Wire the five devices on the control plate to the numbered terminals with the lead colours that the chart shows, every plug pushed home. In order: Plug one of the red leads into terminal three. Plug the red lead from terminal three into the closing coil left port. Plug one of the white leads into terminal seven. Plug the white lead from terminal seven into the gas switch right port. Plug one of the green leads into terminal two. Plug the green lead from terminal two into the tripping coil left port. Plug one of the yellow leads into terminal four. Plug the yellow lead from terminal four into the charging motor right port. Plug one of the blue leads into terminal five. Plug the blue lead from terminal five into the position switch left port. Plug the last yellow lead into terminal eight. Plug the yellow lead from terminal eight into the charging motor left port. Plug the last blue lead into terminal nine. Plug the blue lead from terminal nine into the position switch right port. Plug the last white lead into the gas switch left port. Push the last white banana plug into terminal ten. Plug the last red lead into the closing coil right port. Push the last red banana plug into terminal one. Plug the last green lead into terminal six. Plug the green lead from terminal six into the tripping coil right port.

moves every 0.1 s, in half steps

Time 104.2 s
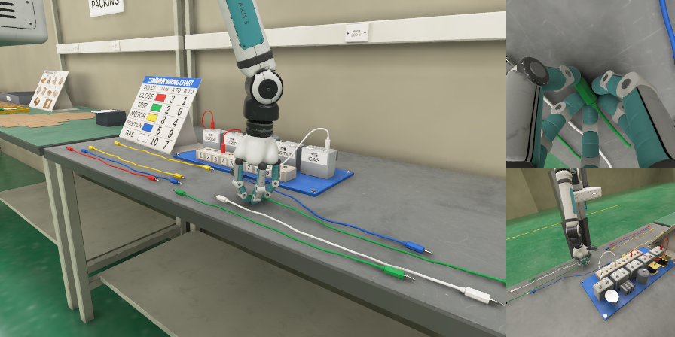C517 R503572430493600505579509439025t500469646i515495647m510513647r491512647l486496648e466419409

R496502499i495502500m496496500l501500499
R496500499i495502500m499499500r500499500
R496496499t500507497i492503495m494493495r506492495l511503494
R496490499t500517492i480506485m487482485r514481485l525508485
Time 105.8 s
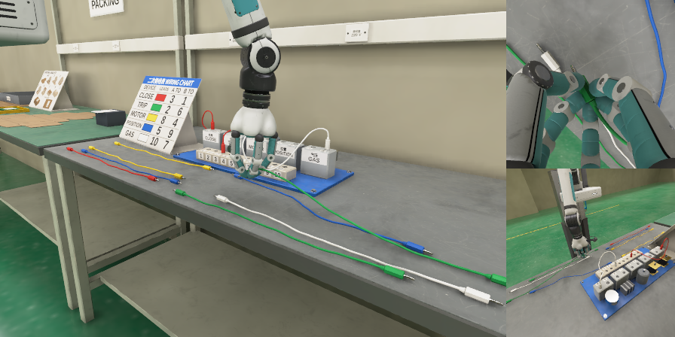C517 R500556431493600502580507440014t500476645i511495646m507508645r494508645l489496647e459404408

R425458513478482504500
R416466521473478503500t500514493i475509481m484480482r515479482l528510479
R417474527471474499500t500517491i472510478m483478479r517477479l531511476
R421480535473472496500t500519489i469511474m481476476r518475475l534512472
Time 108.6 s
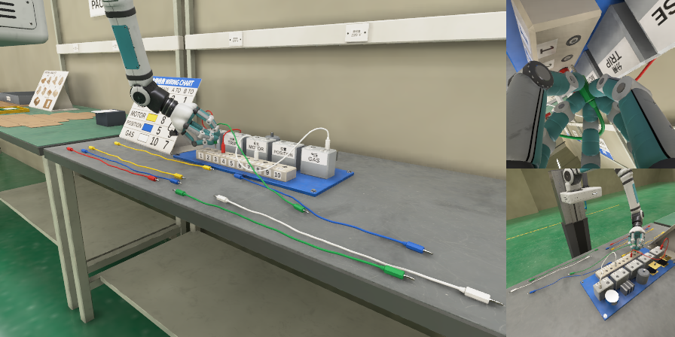C517 R470553511585553505553415506013t500476645i511495646m507507645r495508645l490496647e407430461

R501498496
hold
hold
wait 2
R502498497
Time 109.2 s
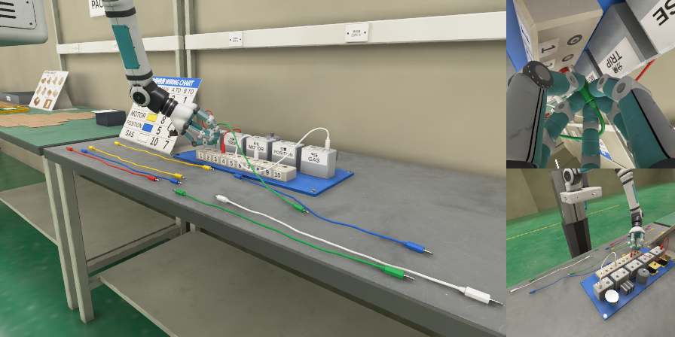C517 R470553511585553506553415506013t500476645i511495646m507507645r495508645l490496647e407429461

hold
hold
hold
R498502496503502500500
R498508496
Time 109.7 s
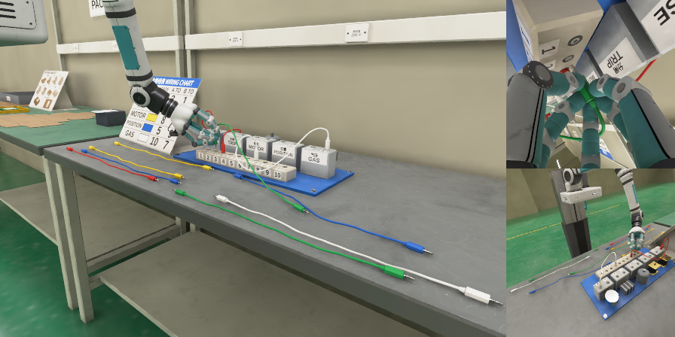C517 R470554511585553506553415505013t500476645i511495646m507507645r495508645l490496647e407430461

R500510497
R500510497
R501510498
R501508498
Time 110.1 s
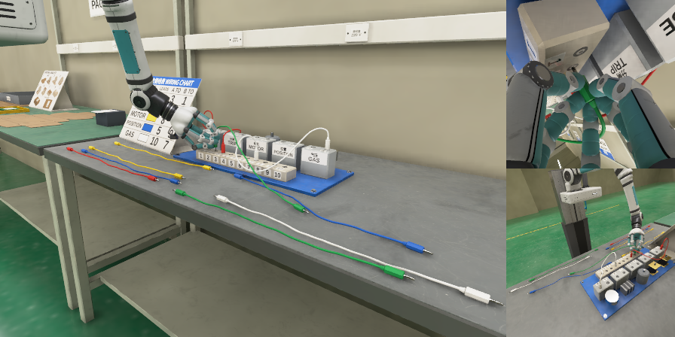C517 R470556511585553506553415505013t500476644i511495646m507508645r495508645l490496647e407432461

R501506496
hold
hold
hold
R501506496499500504500
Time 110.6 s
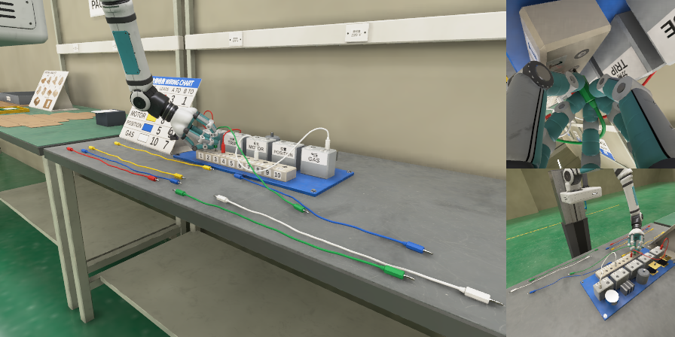C517 R470556511585553506553415505013t500476644i511496646m507508645r495508645l490496647e407433461

R499510494500500510500
R499506494499500522500
R501500496497500535500
R501500496497500542500
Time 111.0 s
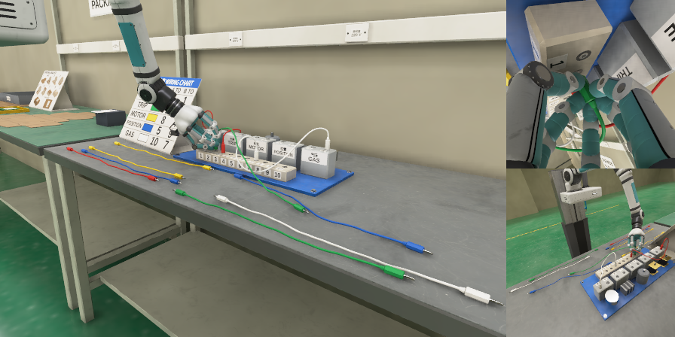C517 R471558511574567505567426505010t500480643i511496646m507507645r495508645l490496647e410428460

R496500495497500542500
R501502496497500542500t500511494i468511473l535512470
R501504496498500538500
R499510494499500519500m480475475r519474474l536511470
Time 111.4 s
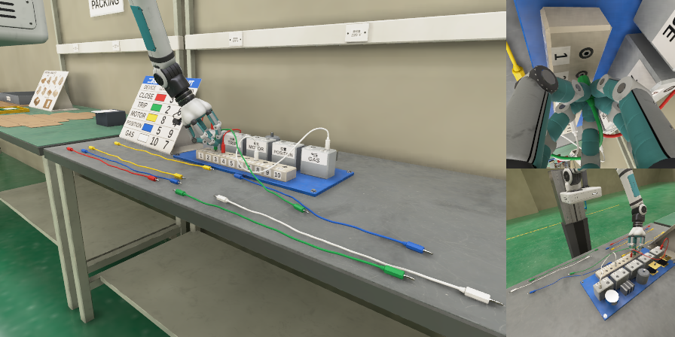C517 R471557511555584504583445506005t500487639i511496646m507507645r495507645l490497647e417421455

R496518495500500500500i467511473
R496524495499500494500
R499526494500500497500
R497522493l536511469
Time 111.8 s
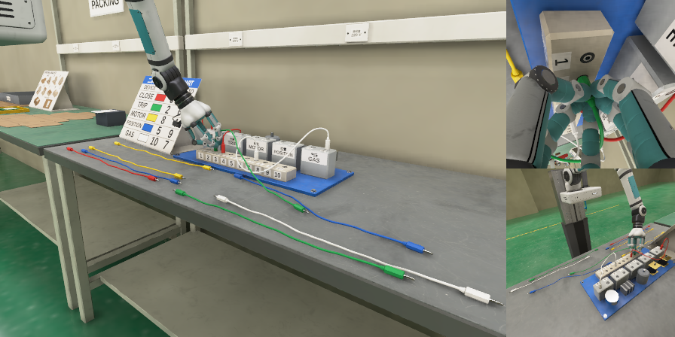C517 R471559511558581504581442506006t500487639i511497646m507508645r495508645l490498647e416423456

Rm480474474
hold
hold
R501510496t500506497i470509476m481476477r517475477l533509473
R501500496t500501502i484505488m490488489r509488489l517504486
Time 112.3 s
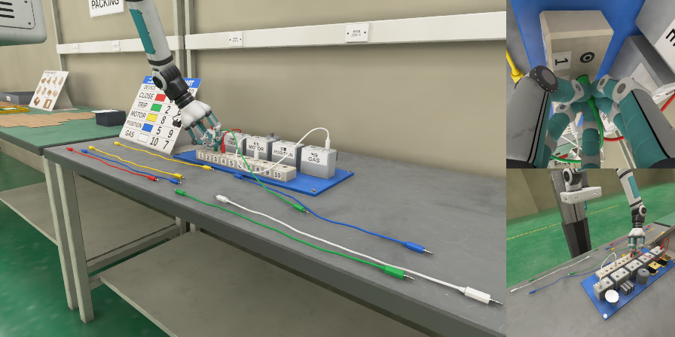C517 R471559511557582504582442506006t500487639i511496646m507507645r495508645l490497647e416422456

R501498496t500495506i502499498m501504499r497503499l498499497
R500498497500500500500t500493507i508498500m505510502r493509501l491497499
Rt500492506i509497501m506510502r493510502l490496500
R498494496t500494504i508497502m505508502r494509502l491496501
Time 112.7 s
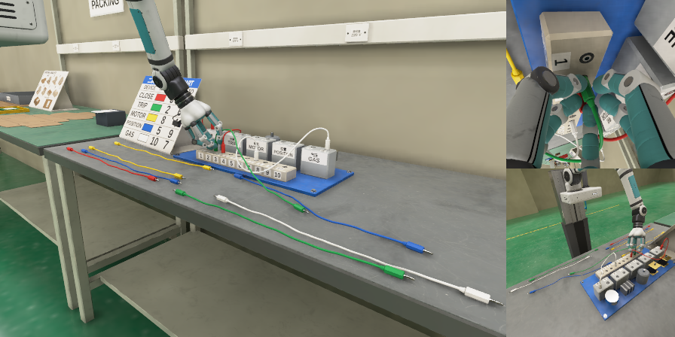C517 R471559511557582504582443506024t500479647i518494646m511516646r489516646l481494646e416422456

R496488495t500498501i503499501m502503501r497504501l496498501
R493480495i502500500m501501500r498503501
R486466495t500497499i504499500m503503500r497504501l497499500
R482456494499498502500t500495499i506498500m503504500r497504500l496499500
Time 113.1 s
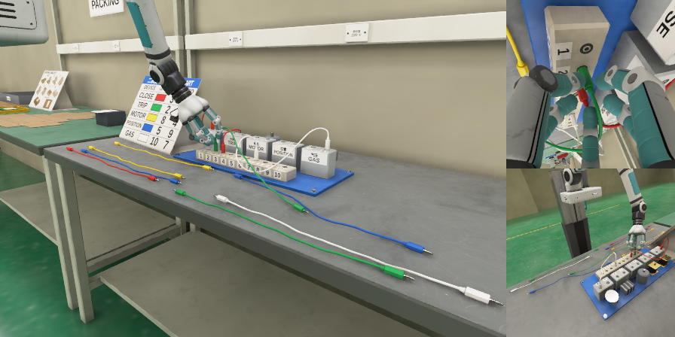C517 R468553511557582504582443506032t500476647i522493647m514519647r485520647l478492647e415418455

R483452490490488503500m503504500l496499500
R486452482480476503500
R497456470477472505500i501500500
R509462460474474506500
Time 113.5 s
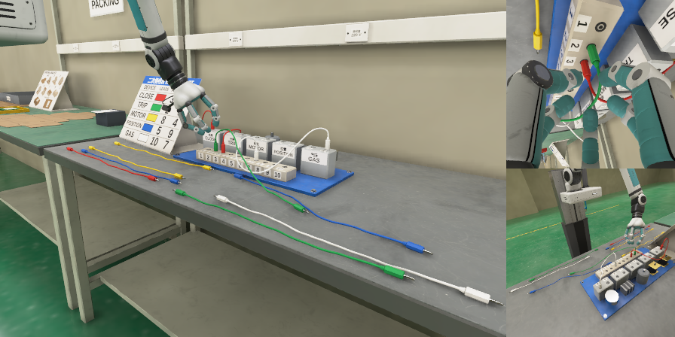C517 R466544506554584502581448528038t500473646i526492647m516522647r484522647l474492647e414408451

R519468452474474506500
R526474447474474509500
R530480445473474510500
R534484446473474510500
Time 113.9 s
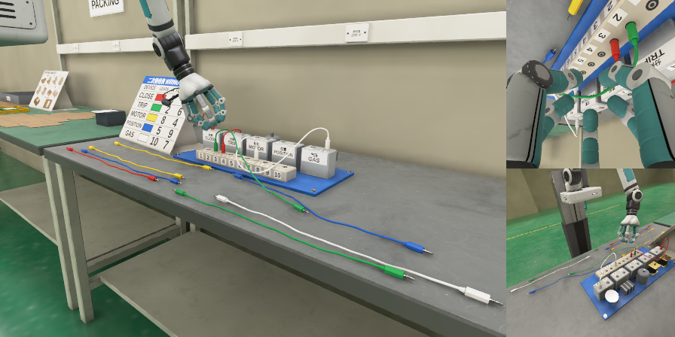C517 R472539495549587495575460553038t500473646i526492647m516522647r484522647l474492647e417401446

R535488444475474511500
R538490444476474513500
R538494444478474514500
R539494442478474514500
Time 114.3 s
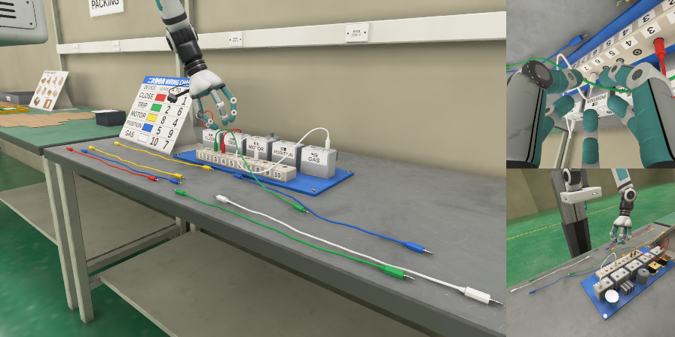C517 R480538484542590489566478572039t500473646i526492647m516522647r484522647l474492647e424398440

R540496440480472515500
R542498441480472518500
R545500441481472516500
R546500439483470517500
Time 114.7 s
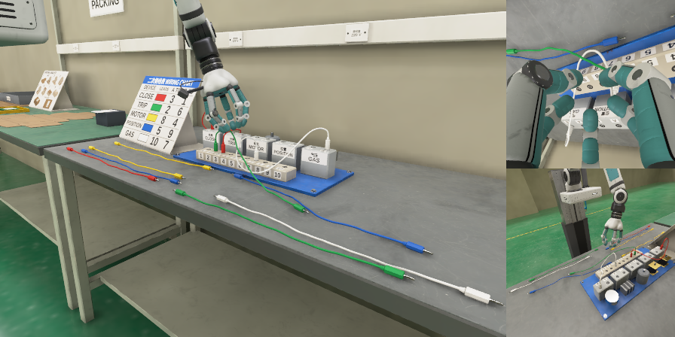C517 R489538471534593484550497586039t500473646i526492647m516522647r484522647l474492647e431396435

R544504438484470518500
R546504439487470518500
R546506439489468519500
R547508438490468517500
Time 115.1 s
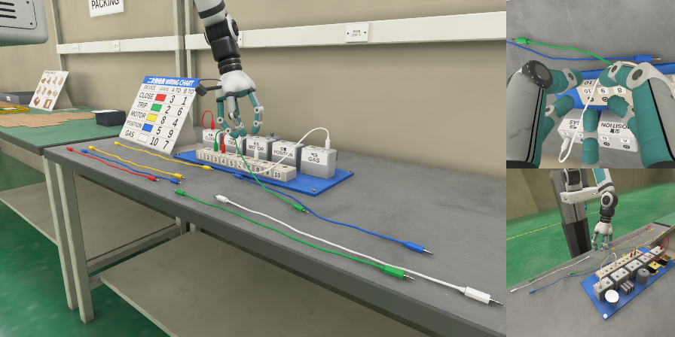C517 R498539458525595482528511595039t500473646i526492647m516522647r484522647l474492647e439397428

R547510438493468517500
R547512438494466518500
R547514438496466517500
R547516438497466515500
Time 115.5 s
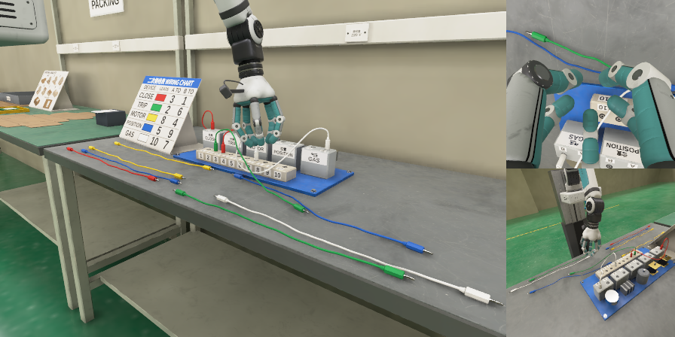C517 R508542445517597483502517599039t500473646i526492647m516522647r484522647l474492647e448399421

R546518439498464516500
R545520441500464514500
R545524444502464511500
R542528444503464512500
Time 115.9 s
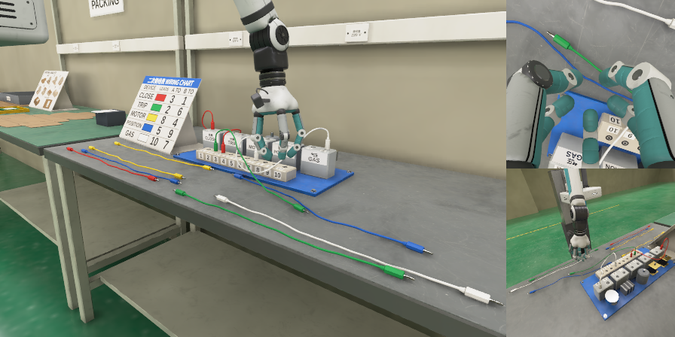C517 R518548433510599487475515596039t500473646i526492647m516522647r484522647l474492647e456404413

R539534449505464511500
R535540454503464510500
R524544466504464508500
R515542479503468507500
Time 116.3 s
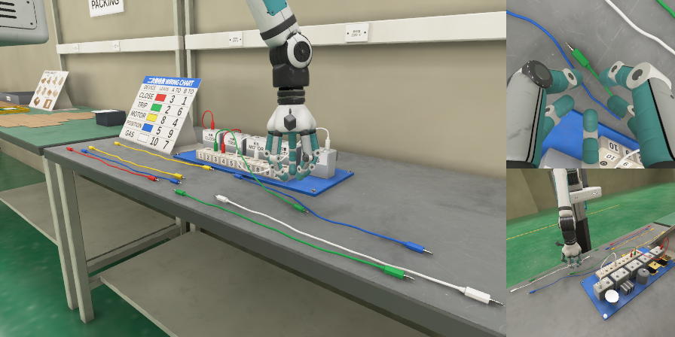C517 R525557424505600492450509586039t500473646i526492647m516522647r484522647l474492647e464412407

R505526489502480504500
hold
hold
hold
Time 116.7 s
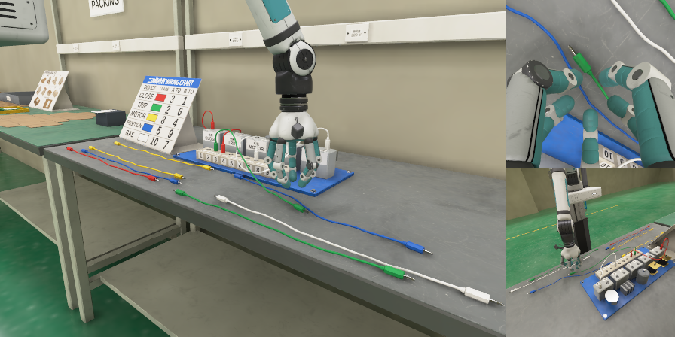C517 R525559424504600493445508583039t500473646i526492647m516522647r484522647l474492647e465415406

hold
hold
R497498500
hold
R497498500
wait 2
R508528486
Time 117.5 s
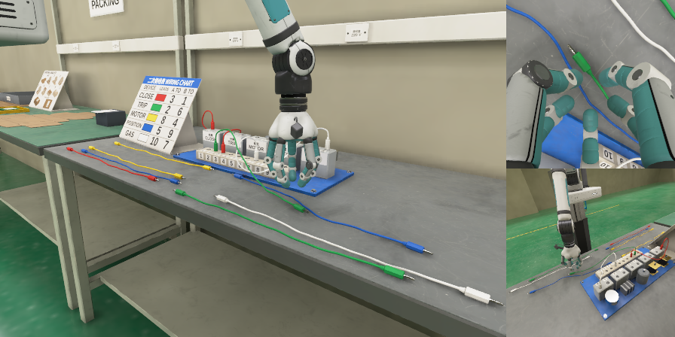C517 R526560424505600493445508583039t500473646i526492647m516522647r484522647l474492647e465415406

R516556474
R512560479
R506544492
R498528499
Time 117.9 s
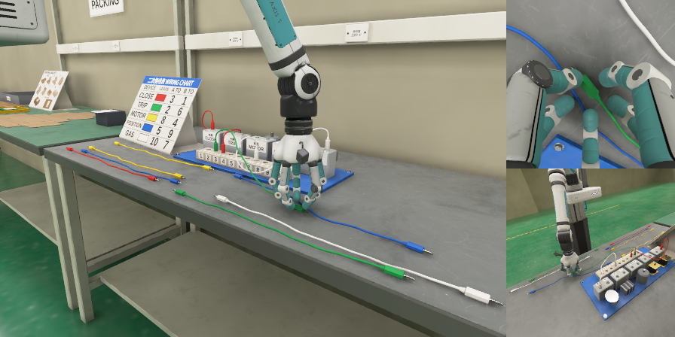C517 R528571421504600493445508583039t500473646i526492647m516522647r484522647l474492647e469425405

R496518499t500501500i498501500m499499500r501499500l502501500
R496510499t500500501i495502500m497496500r503496500l505502500
Rt500500501l505502500
R494510501500498500500t500499500i494501500m497496500r503496500l506502500
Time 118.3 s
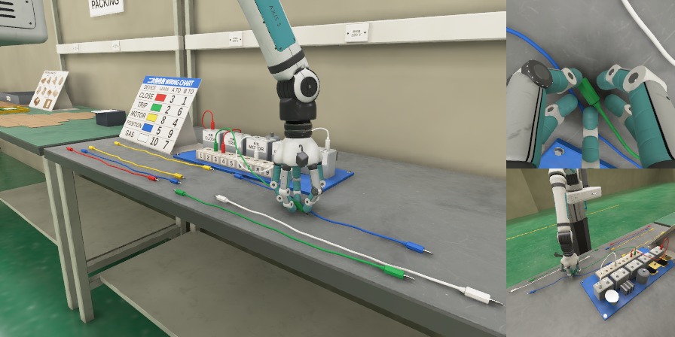C517 R528572420505600493445509583034t500472647i522493647m514519647r486519647l478493647e470427405

R494510501i494501500m497496500r503496500l506502500
Ri494502500m497496500r503496500l506502500
R494508498i494502500m496496500r503496500l501501499
Ri494502500m496496500r503496500
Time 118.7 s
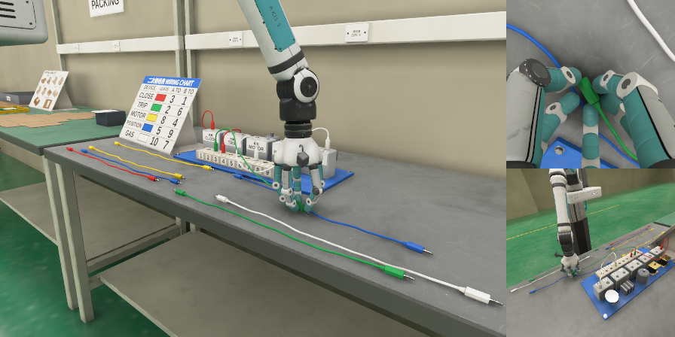C517 R529572421506600493444509582028t500471647i516495647m511515647r489515647l481492647e470427405

R490506497i494502499m496496500r503496500
R492504497i498501499m497496500r503496500
R494504498m497495500r504495500
R494502498t500501500r501499499
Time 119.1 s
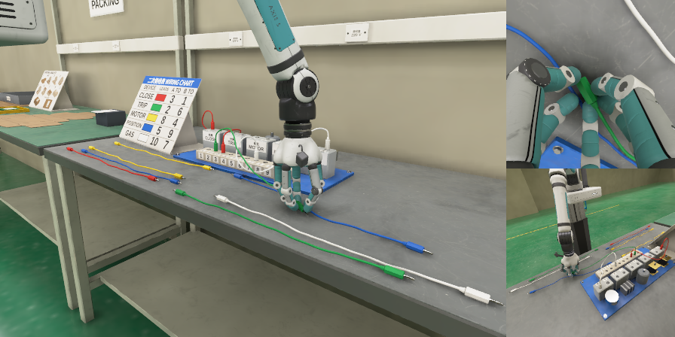C517 R528572421505600493444509582023t500470647i514496647m509511648r491511648l480493647e469427405

R495500497t500511496i485505492m492488492r509489492l513505493
R495496497t500521490i473509482m485479481r516479481l525509484
R497490498t500528485i466511472m480472471r521472472l531511476
R498476499i468510473m482473473l526509480
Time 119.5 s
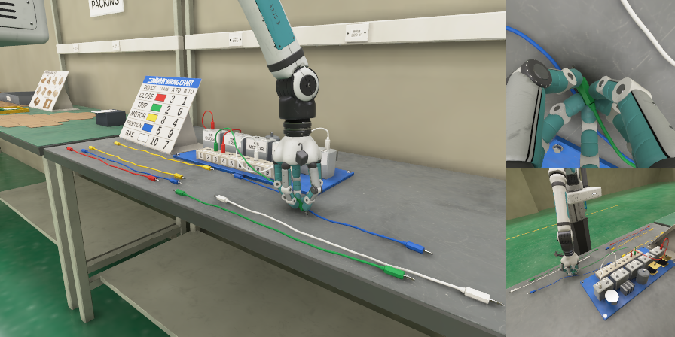C517 R528571421505600493444509582013t500477644i510497645m505508645r492508645l488495643e469426405

R498462499t500524486i469510474r521474474
R496450499t500519489m483475475
R497444500
R498462499
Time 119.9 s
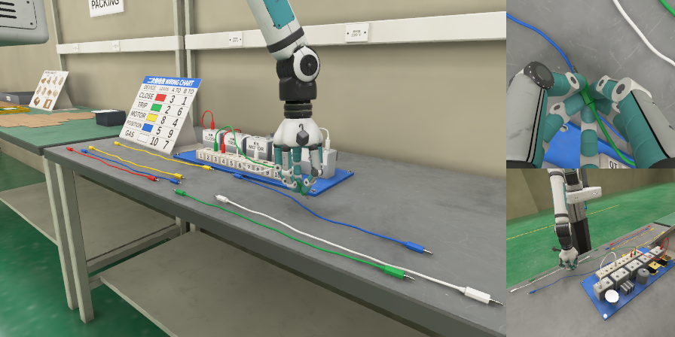C517 R528561421505600493444509582013t500477644i510497645m505508645r492508645l488495643e467418404

R498486499
hold
hold
R494474508502502501500
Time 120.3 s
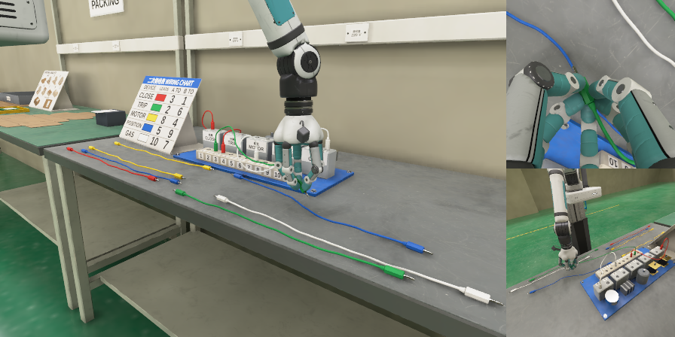C517 R528560421505600493444508583013t500477644i510497645m505508645r492508645l488495643e467417404

R489450519506504502500
R479436539509504504500
R468438558514504508500
R463442576516502512500
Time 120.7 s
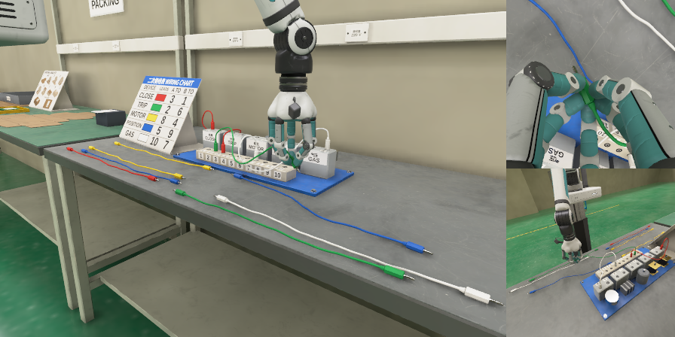C517 R523547431501600501447500585013t500477644i510497645m505508645r492508645l488495643e462408405

R458450586518500513500
R456456592520500514500
R455460593521500515500
R457466595521500515500
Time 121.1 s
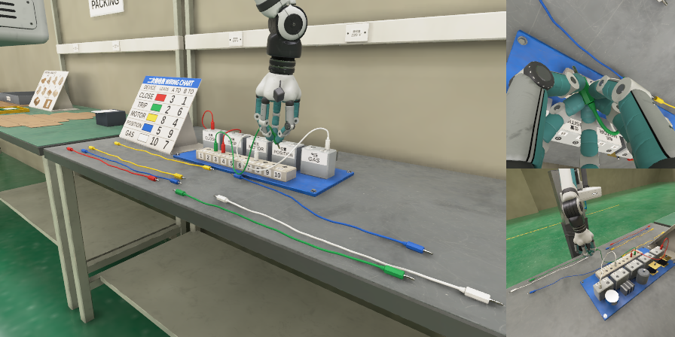C517 R513538451491599515447483583013t500477644i510497645m505508645r492508645l488495643e457403410

R457470595523500516500
R456472596524498515500
R457474597524498515500
R456478599526498516500
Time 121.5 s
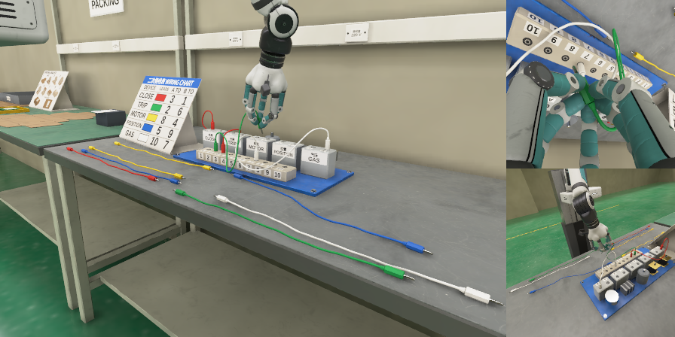C517 R504533473480593530449464578013t500477644i510497645m505508645r492508645l488495643e454402415

R456482599527498517500
R459482599528496515500
R459486599528496515500
R461488600528498515500
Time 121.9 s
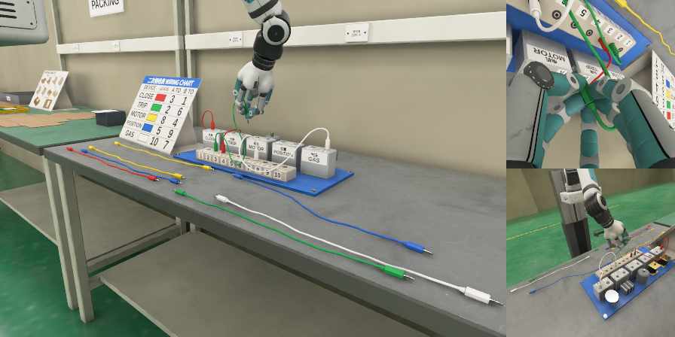C517 R495529495469583547453444568013t500477644i510497645m505508645r492508645l488495643e453407421

R460492601528498515500
R461498603531496515500
R465504600532496513500
R470514594531498512500
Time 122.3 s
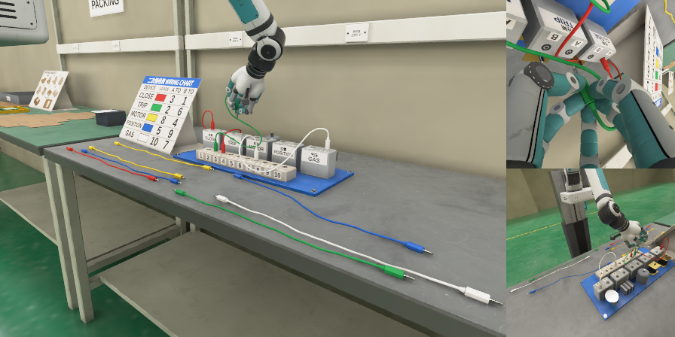C517 R487529518460568562458427553013t500477644i510497645m505508645r492508645l488495643e453417429

R477526584529500511500
R485540563523500509500
R495550538515502506500
R497548518509502504500
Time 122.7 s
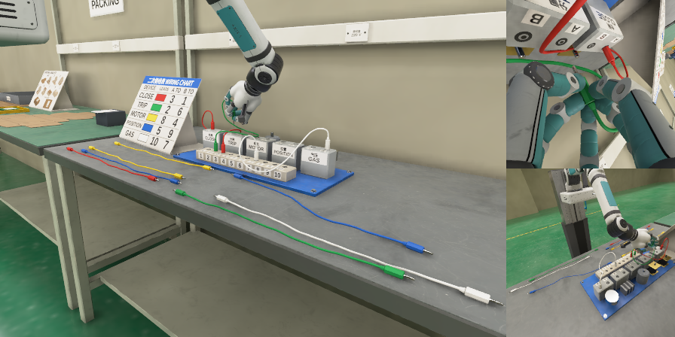C517 R484537530456556570463418543013t500477644i510497645m505508645r492508645l488495643e454434434

R499538504
R501520498
hold
R500500497
hold
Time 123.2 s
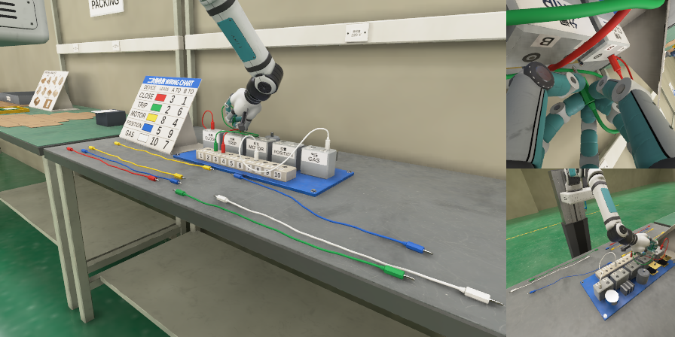C517 R484542531456555571463417542013t500477644i510497645m505508645r492508645l488495643e454440435

hold
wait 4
R501504496
R499510494503500500500
R499512494
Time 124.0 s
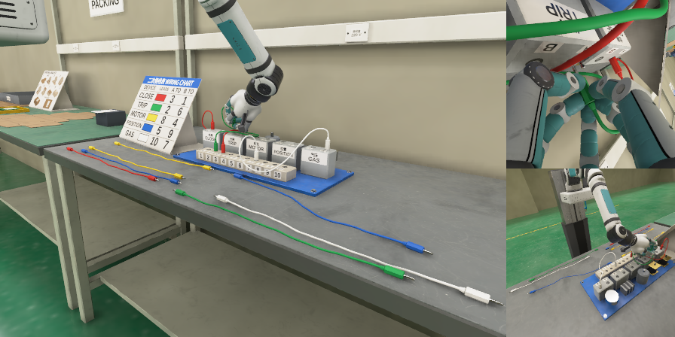C517 R484543530456555571463417541013t500477644i510497645m505508645r492508645l488495643e454441434

R498510496502500501500
R500510497
R498510499
hold
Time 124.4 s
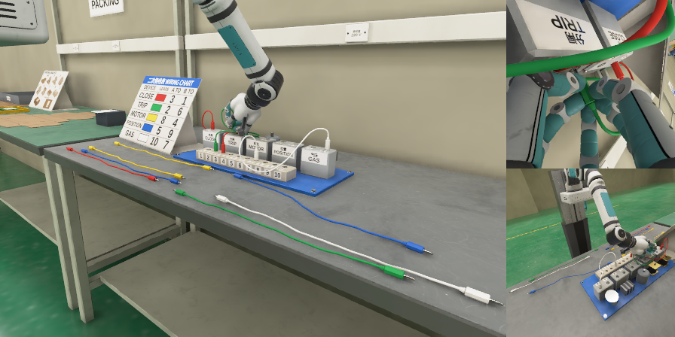C517 R484545530456554572464416541013t500477644i510497645m505508645r492508645l488495643e455443434

hold
R498502499
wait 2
R500506497497500498500
R500510497492500494500
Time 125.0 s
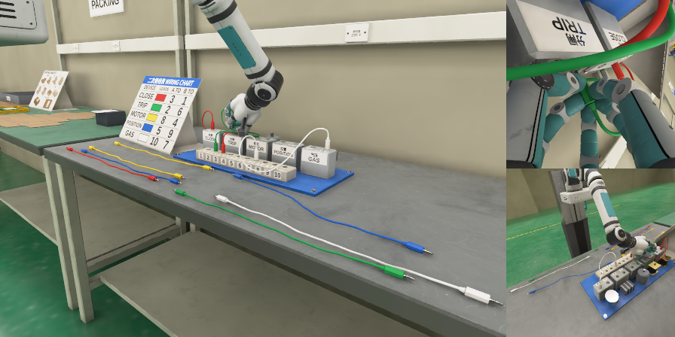C517 R484545530456555571463417541013t500478644i510497645m505509645r492508645l488495643e455443434

R498508496482500487500
R498502496471500482500
R498500496467500481500
R500498497466500478500
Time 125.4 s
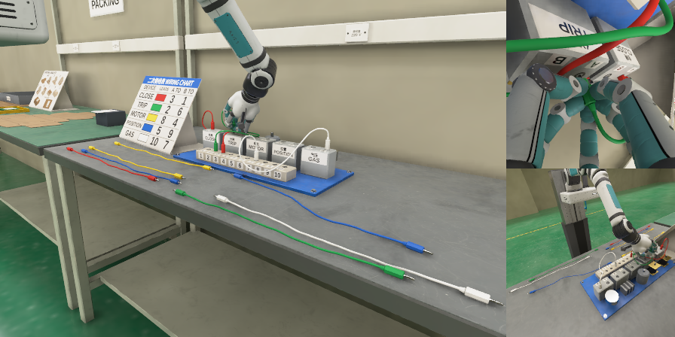C517 R484547530463571560455430555009t500483641i510498645m505508645r492507645l488496642e451437437

R497500498466500478500
R497502498470500481500t500511494i468509474m483474476
R498508496484500491500
R500516493500500500500m484475476
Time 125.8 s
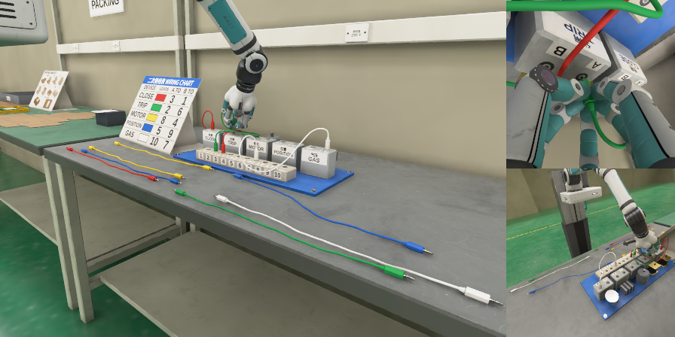C517 R484547531472585545447447566006t500486640i509499645m504508644r492507645l488495642e447433441

R500522493505500503500
R497528493505500503500
R496526495500500503500
hold
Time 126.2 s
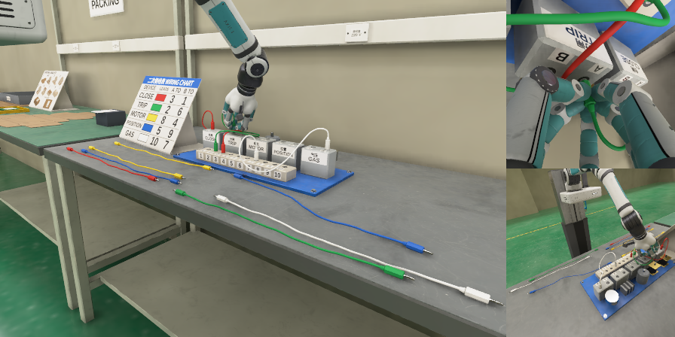C517 R484548530471582549448444564007t500487640i509500645m503509644r492507645l488496642e448435440

hold
hold
R498506496t500508496i471506478m486476479r520478478l523508484
R500500497t500503500i486502489m495487490r511489489l512504493
R500498497t500496505i504496499m505502500r500504499l498500502
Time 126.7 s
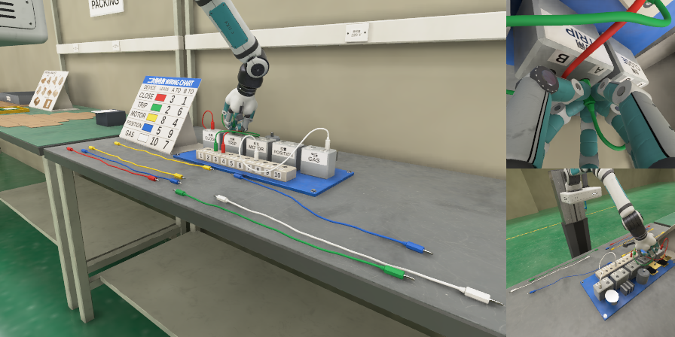C517 R484548531471583548448444565007t500486641i510500645m503509645r491507645l488495643e448435440

R501498496t500493506i510494501m509508502r496510501l492498504
R501496496t500492506i510493502m509508502r496510502l491497504
R501492496t500494504i509495502m507507502r496509502
R502486494t500498501i503499501m503503501r498503501l497499501
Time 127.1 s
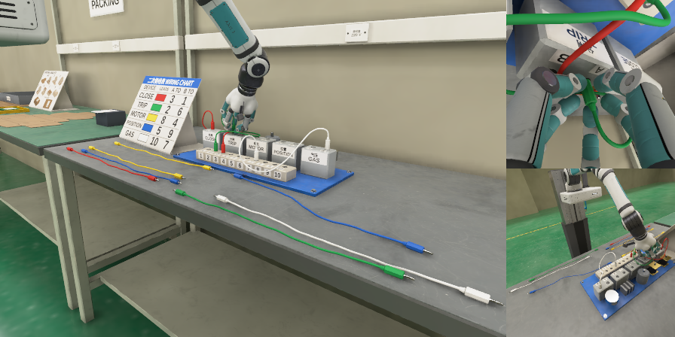C517 R484548530470583548448444565026t500479647i520493647m512517646r488517647l480493647e448434440

R504480491t500498500i501500500
R506468485t500496499i503499500m502503500r498502500l496499500
R508456479t500495500i505499500m503504500r497504500l495498500
R507442470493502493500t500496500i505499500
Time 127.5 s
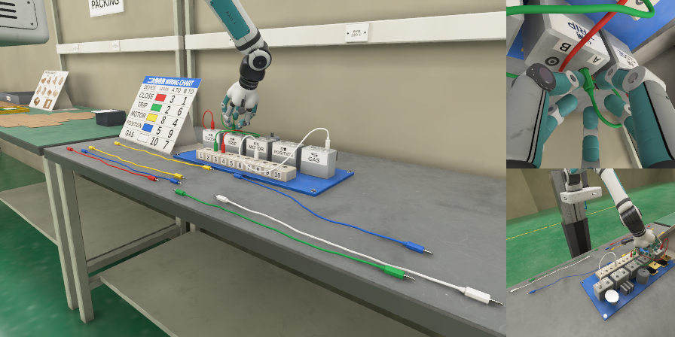C517 R486542528471583548448444565034t500475647i523492647m515520647r486520647l477492647e448428438

R501438457485504487500l497499500
R483440441479504485500
R465450426473502486500
R451466418472500485500
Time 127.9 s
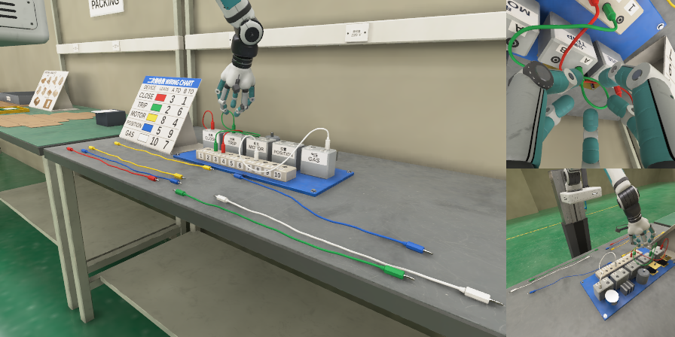C517 R483530516481591536445459573038t500473647i526492647m516522647r484522647l474491647e442408434

R443482415472498485500
R436496417473496486500
R434506421476492485500
R433520422476490485500
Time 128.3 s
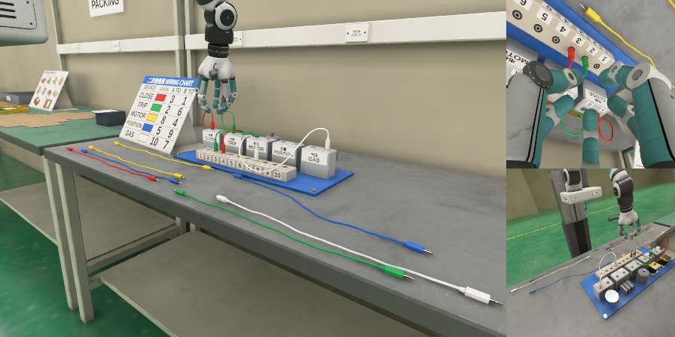C517 R470529498491598519440480577039t500473647i526492647m516522647r484522647l474491647e432393431

R431528424478490487500
R434538428479488488500
R437548433482486487500
R441560441485484490500
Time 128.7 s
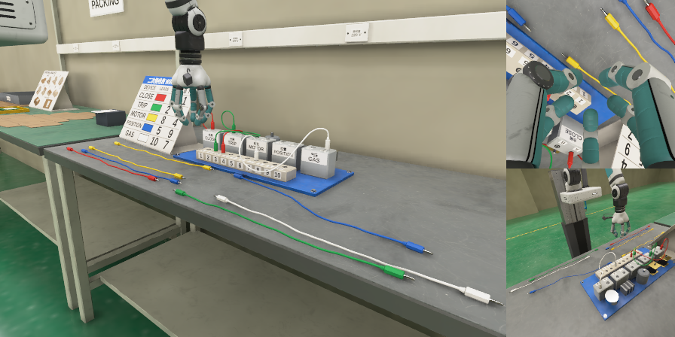C517 R456537482500600503432497573039t500473647i526492647m516522647r484522647l474491647e426390432

R448566448486484492500
R460568459487486493500
R474566471492488494500
R484560481495492497500
